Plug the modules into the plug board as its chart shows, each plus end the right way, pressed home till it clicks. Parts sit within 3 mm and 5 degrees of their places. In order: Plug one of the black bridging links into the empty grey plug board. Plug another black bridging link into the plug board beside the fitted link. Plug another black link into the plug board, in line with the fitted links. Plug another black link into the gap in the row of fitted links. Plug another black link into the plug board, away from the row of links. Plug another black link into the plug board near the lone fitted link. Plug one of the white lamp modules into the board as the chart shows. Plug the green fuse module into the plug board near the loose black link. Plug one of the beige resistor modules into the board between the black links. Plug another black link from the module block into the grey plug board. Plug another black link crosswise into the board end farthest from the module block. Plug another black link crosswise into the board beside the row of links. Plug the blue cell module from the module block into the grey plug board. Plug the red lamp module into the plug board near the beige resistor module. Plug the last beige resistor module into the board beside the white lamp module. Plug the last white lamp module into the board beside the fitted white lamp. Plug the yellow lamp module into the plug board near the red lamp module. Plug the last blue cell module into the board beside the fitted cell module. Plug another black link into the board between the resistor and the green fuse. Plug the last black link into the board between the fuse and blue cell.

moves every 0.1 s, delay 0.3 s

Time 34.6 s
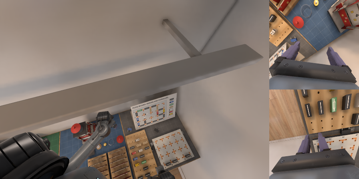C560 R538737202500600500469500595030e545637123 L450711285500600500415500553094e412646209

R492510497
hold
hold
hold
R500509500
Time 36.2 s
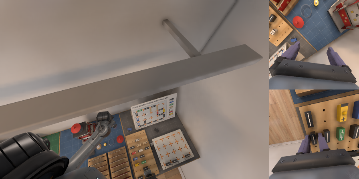C560 R524750197500600500469500595030e546640128 L450712285500600500415500553094e412646208

hold
R500498500
R500488500
R502477500
R511468503
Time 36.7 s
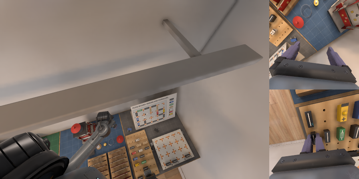C560 R524750197500600500469500595015e546640128 L450712285500600500415500553094e412646208

R522465508
R535476514
R546490518
R552497519e481512512
R552499518e485515519
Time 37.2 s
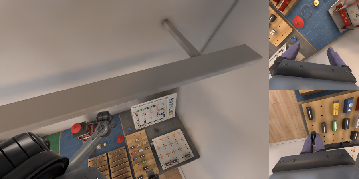C561 R529737199500600500469500595015e547636122 L450712285500600500415500553094e412646208

R553500519
R552500519
R552500519
R552500519
R552500520
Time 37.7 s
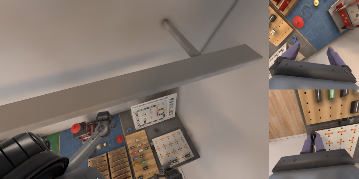C561 R559734210500600500469500595015e537645134 L450711285500600500415500553094e412646209

R551501519
R546509517
R539517514
R523522509
R508522503
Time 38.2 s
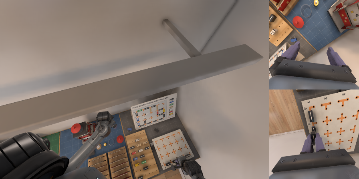C560 R587735220499600500469500595015e546651154 L450711285500600500415500553094e412646208

R499514499
R499504499
hold
hold
hold
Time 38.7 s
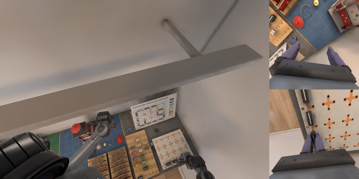C560 R595744223500600500469500595015e554650158 L450711285500600500415500553094e412646209

hold
hold
R499500499
hold
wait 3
R500503500
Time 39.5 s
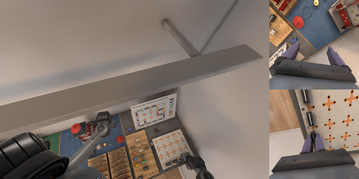C560 R595744223500600500469500595015e553650157 L450711285500600500415500553094e412646209

R500505500
R500505500
R500505500
R500506500
R500507500
R499508500
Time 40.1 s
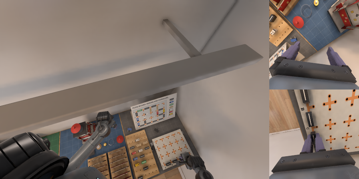C560 R595746223500600500469500595015e554650158 L450711285500600500415500553094e412646209

R499508500
R499509500e506499500
R499507500
hold
hold
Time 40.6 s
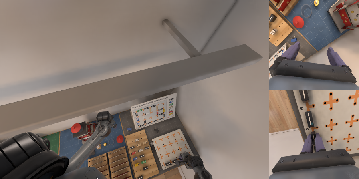C560 R595748223500600500469500595015e556650159 L450712285500600500415500553094e412646209

R499504500501500500510
R499502500501500500515
R499501500
hold
hold
hold
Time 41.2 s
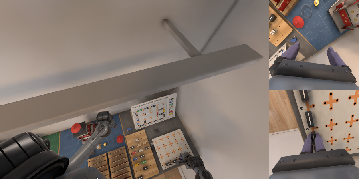C560 R595748223500600500469500595015e556650158 L450711285500600500415500553094e411646209

hold
R500498500
R500488500
R496477499
R481474496
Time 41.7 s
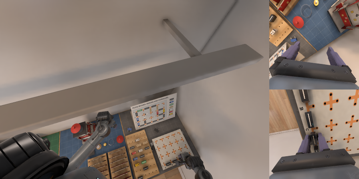C560 R595748223500600500469500595030e556650158 L450711285500600500415500553094e411646209

R463478492
R450487489
R445496487
R443500487
R443501487
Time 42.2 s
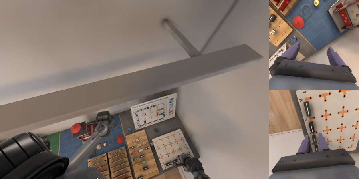C560 R584737221500600501469499595030e547650152 L450711285500600500415500553094e411646209

R443500488e501487472
R444500488
R445500488
R443501488
R445502488
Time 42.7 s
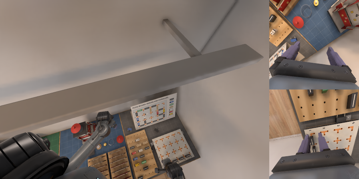C560 R553737214500600500469500595030e540645135 L450711285500600500415500553094e411646209

R450503489
R464508492
R480513495
R492509498
hold
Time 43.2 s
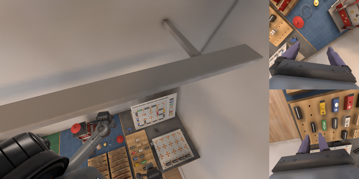C561 R524738207500600500469500595030e547641130 L450711285500600500415500553094e411646209

R499500500
Re503500502
hold
hold
R500509500500501500500
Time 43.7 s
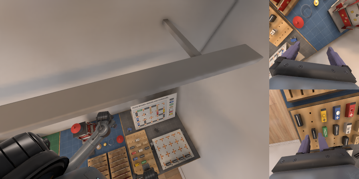C560 R521741206500600500469500595030e548642132 L450711285500600500415500553094e411646209

R500518501
R500520501500500500500
R501517500500500500470
R500510500
hold
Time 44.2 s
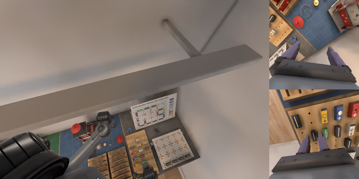C561 R521746207500600500470500595030e547643134 L450712285500600500415500553094e412646208

R500500500
hold
hold
R500498500
R500488500
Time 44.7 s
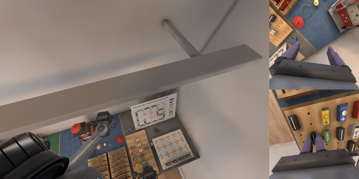C560 R521750207500600500470500595015e546645136 L450712285500600500415500553094e412646208

R502476501
R511467506
R522465514
R536476522
R544491528
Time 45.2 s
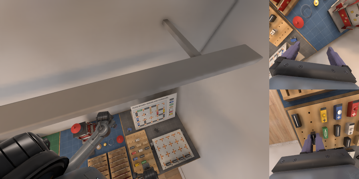C560 R523741208500600501470499595015e547642132 L450712285500600500415500553094e412646208

R548498531
R550500531
R550500530
R549500530e501514539
R549499531
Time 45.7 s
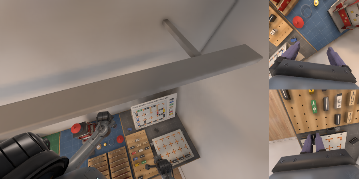C560 R546734223500600500470499595015e537647139 L450712285500600500415500553094e412646208

R550499531
R548500531
R549500531
R550499530
R549501530
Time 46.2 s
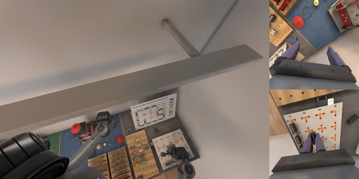C560 R573734239499600500470500595015e540653162 L450712285500600500415500553094e412646208

R545508528
R538516524
R523522514500499499500
R507523504
R500515499
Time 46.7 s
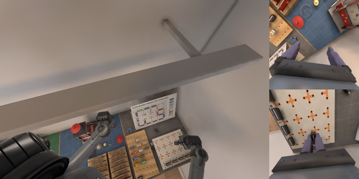C560 R596737254499600500470500595015e553651180 L450712285500600500415500553094e412646208

hold
R500500500
hold
hold
R500500500
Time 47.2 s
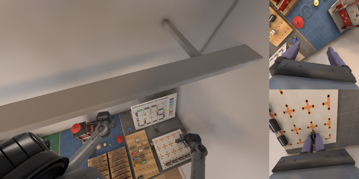C560 R600744256500600500469500595015e561648188 L450712285500600500415500553094e412646208

R500501500
R500502500
R499503500
R499504500
R500505500
R501505500
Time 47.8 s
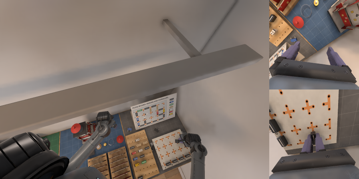C560 R600745256500600500469500595015e561648188 L450712285500600500415500553094e412646208

R500506500
R499508500
R499508500
R499509500
R499509500
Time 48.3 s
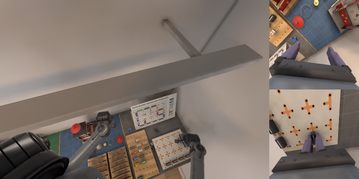C560 R600747256500600500469500595015e561648189 L450712285500600500415500553094e412646208

R499507500
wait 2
R499505500500500500510
R499502500500500500515
hold
R500501500
hold
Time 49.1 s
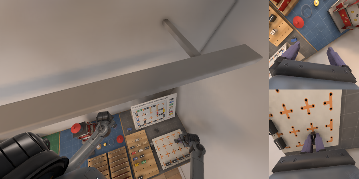C561 R600748256500600499469500595015e562648190 L450712285500600500415500553094e412646209

R500497499
R499488499
R496478499
R481474497
R463477493e474511473
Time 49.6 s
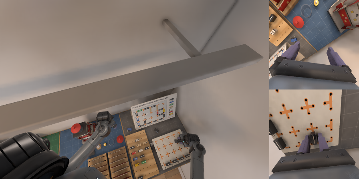C560 R600748256500600500469500595030e561648188 L450711285500600500415500553094e412646209

R450488490e472509471
R445496489e472507472
R442500489e475504472
R442501488
R443501488
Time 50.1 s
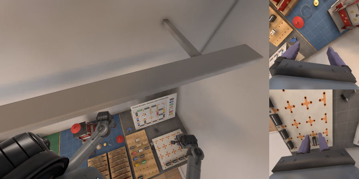C560 R583737253500600500469500595030e548653175 L450711285500600500415500553094e412646209

R443500489
R443500489
R444501489
R445502489
R449503490
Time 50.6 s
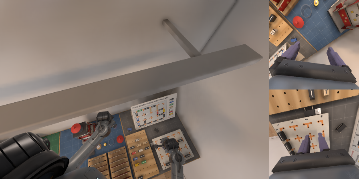C560 R551737246500600500469500595030e540653161 L450712285500600500415500553094e412646209

R463508493
R480513496
R493509498
R498503500
hold
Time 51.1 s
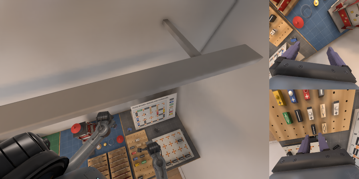C561 R527739242500600500469500595030e540652158 L450712285500600500415500553094e412646209

hold
R500500500
hold
R500505500
R500513500
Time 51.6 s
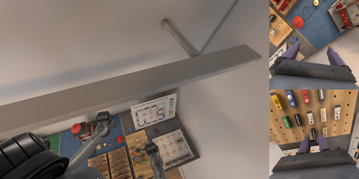C560 R525741241500600500469500595030e540653159 L450712285500600500415500553094e412646208

R500519500e504501508
R500519500501501500500
R500514500
R499506500500500500500
R500501501
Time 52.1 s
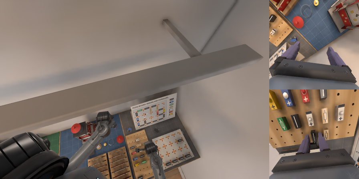C560 R525748241500600500470500595030e541653162 L450711285500600500415500553094e412646209

hold
R500500500500500500470
hold
hold
hold
hold
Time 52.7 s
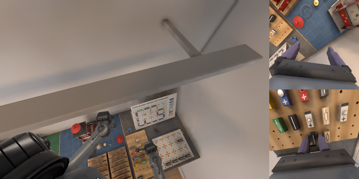C560 R525750241500600500470500595030e541653163 L450711285500600500415500553094e412646209

hold
R500494500
R500483500
R505473501
R513465505
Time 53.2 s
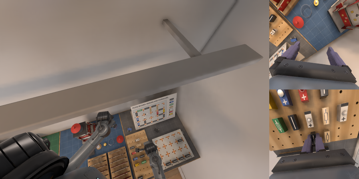C560 R525749241500600500470500595015e541653162 L450711285500600500415500553094e412646209

R526469511
R539482517
R547494521
R549498522
R549499522
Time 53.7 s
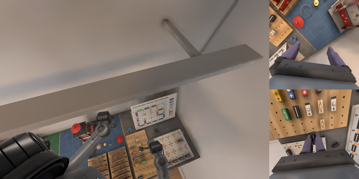C561 R536734246500600500470500595015e539653160 L450712285500600500415500553094e412646209

R549500521
R549500522
R549500522e521497532
R547505521
R542514517
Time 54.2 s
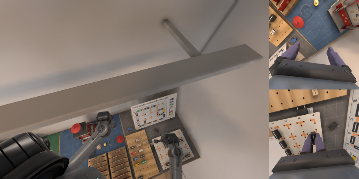C560 R563734258500600500470500595015e542654175 L450711285500600500415500553094e412646208

R528521512
R513523506
R503518501
hold
hold
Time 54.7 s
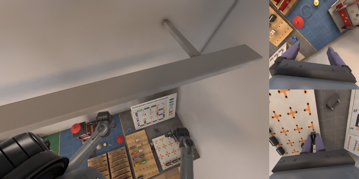C560 R581741266500600500470500595015e552651188 L450711285500600500415500553094e412646208

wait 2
R499501500
R499502500
R499503500
R500504500
R500505500
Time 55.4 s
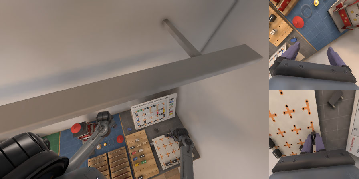C560 R581744266500600500470500595015e554650190 L450712285500600500415500553094e412646209

R500506500
R500507500
R499507500
R499507500
R499509500
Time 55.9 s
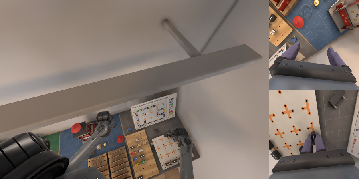C561 R581747266500600500470500595015e554649191 L450712285500600500415500553094e412646209

R499509500
R499507500
hold
hold
R499504500501500500510
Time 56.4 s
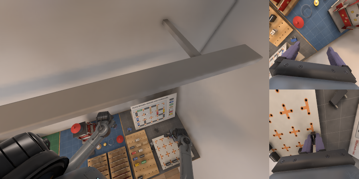C561 R581749266500600500470500595015e555649193 L450712285500600500415500553094e412646208

R499502500501500500515
hold
hold
hold
hold
R501499500
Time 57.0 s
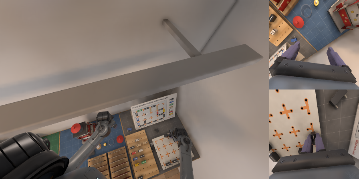C561 R581749266500600500470500595023e555649193 L450711285500600500415500553094e412646209

R501497500
R500487500
R496477499
R480474497
R461478495
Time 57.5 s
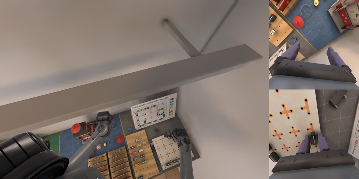C560 R581746266500600500469500595030e554650191 L450711285500600500415500553094e412646209

R448487494
R443496494
R441500493
R441501493
R442500493
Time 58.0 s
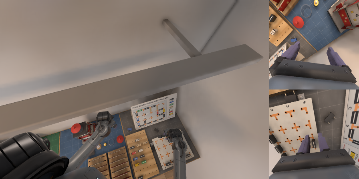C560 R560737263500600501469500595030e543653180 L450711285500600500415500553094e412646209

R442500493
R442500493e495500496
R443501493
R445501494
R447503494
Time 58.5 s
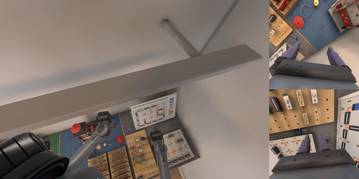C560 R528737259500600500470500595030e538654174 L450711285500600500415500553094e412646209

R462508496
R480513498
R492509499
hold
R500500500
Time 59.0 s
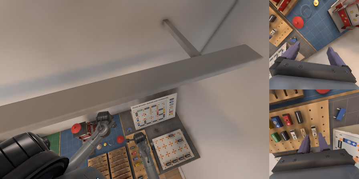C560 R505741257500600500470500595030e534654177 L450712285500600500415500553094e412646209

hold
R500502500
R500509500
R500517500
R500519500
R500517500500500500470
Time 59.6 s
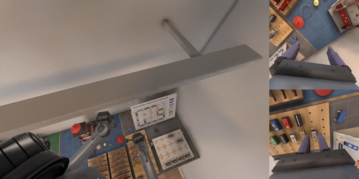C560 R505742257500600500470500595030e533654178 L450712285500600500415500553094e412646208

R500510500
hold
hold
hold
hold
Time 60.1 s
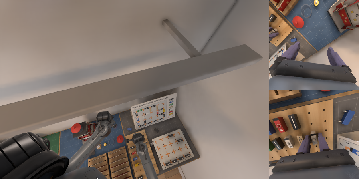C560 R505750257500600500470500595030e532654181 L450712285500600500415500553094e412646208

R500499500
R500488500
R502476499
R512467498
R526465496
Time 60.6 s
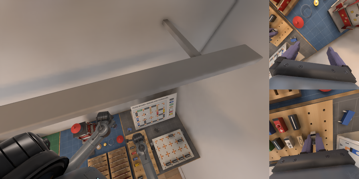C560 R504749257500600500470500595015e532654180 L450712285500600500415500553094e412646208

R542476494
R553490493
R557498492
R558500491e507499489
R558501491
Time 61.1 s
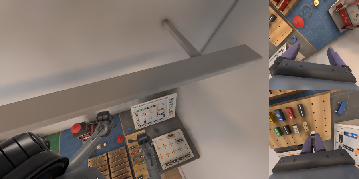C560 R515735255500600500469499595015e536654170 L450712285500600500415500553094e412646208

R558500492
R556500492
R555502492
R552509493
R545516494
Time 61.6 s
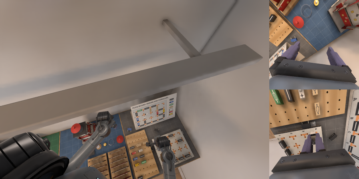C560 R547734250500600500470500595015e538653165 L450712285500600500415500553094e412646208

R527522496
R510523499
R500515500
R500504500
hold
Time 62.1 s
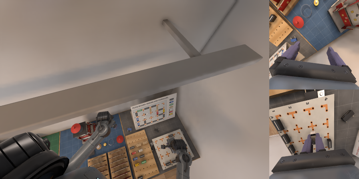C560 R571741247500600500470500595015e543653168 L450712285500600500415500553094e412646208

hold
hold
R500503500
R500505500
R500505500
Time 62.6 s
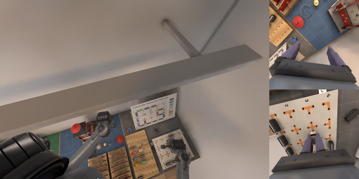C560 R572744247500600500470500595015e545653169 L450712285500600500415500553094e412646208

R500505500
R500506500
R499507500
R499507500
R499509500
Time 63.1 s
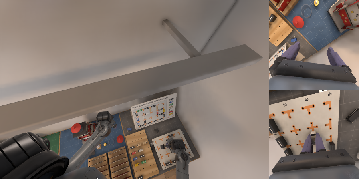C560 R572747247500600500470500595015e545653170 L450712285500600500415500553094e412646208

R499510500
R499507500
hold
hold
R499504500500500500510
R499502500500500500515
